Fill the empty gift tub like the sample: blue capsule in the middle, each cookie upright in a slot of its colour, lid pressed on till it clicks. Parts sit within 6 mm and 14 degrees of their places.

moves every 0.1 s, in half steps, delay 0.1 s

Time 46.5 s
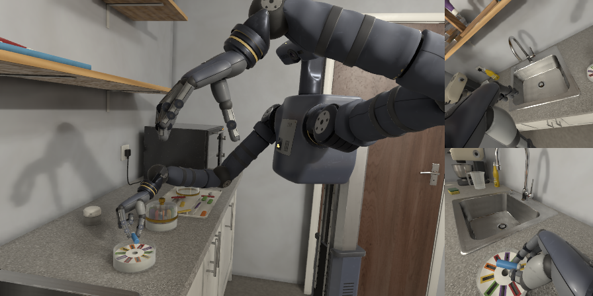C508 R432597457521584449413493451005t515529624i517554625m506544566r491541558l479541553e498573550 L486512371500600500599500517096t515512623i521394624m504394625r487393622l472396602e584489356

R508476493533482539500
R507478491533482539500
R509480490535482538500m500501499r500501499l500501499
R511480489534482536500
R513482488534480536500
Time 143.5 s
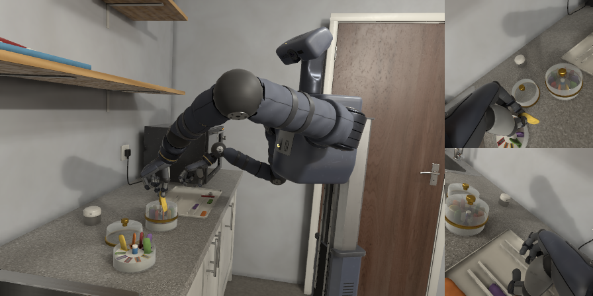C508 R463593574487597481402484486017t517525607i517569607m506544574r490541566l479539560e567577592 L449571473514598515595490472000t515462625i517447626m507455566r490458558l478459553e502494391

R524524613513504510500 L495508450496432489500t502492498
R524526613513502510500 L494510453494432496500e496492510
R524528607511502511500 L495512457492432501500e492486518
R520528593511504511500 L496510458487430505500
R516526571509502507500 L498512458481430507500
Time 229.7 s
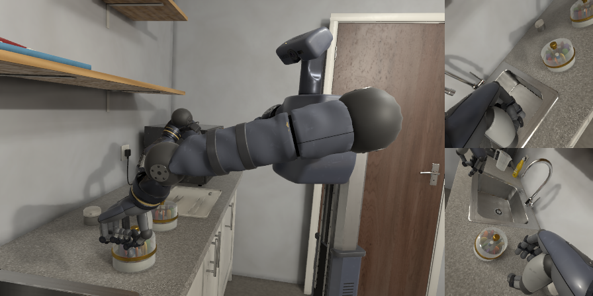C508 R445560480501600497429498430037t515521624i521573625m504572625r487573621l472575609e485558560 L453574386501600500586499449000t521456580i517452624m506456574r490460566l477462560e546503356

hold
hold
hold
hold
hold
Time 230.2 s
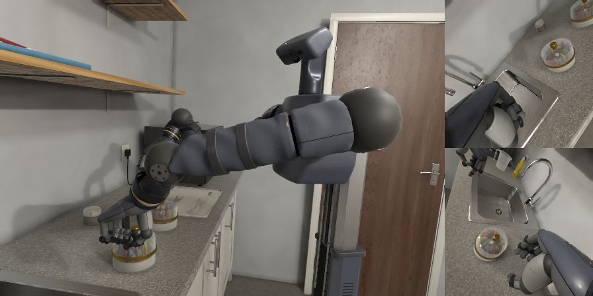C508 R445560480501600497429498430037t515521624i521573625m504572625r487573621l472575609e485558560 L453574386501600500586499449000t521456580i517452624m506456574r490460566l477462560e546503356

hold
hold
hold
hold
hold
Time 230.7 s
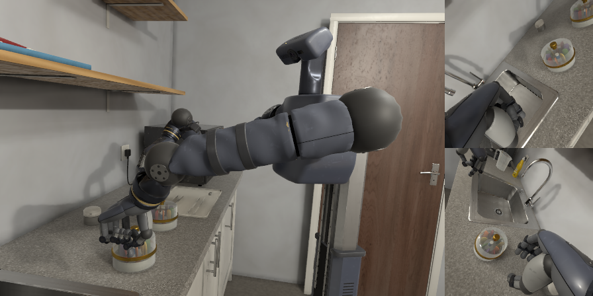C508 R445560480501600497429498430037t515521624i521573625m504572625r487573621l472575609e485558560 L453574386501600500586499449000t521456580i517452624m506456574r490460566l477462560e546503356

done
